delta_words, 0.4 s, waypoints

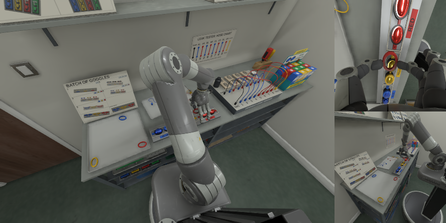R 216 676 548, 3 100 -6, 46 -7 -88, 33, tips 0 -30 158, 30 95 176, 0 27 160, -30 94 176. Base. Camera 1592, 0 78 62, 100 0 0

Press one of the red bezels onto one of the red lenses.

R right 64 down 27 away 8 cw 3 close 15t500505498i500500500m500492497r500500500 B500500500
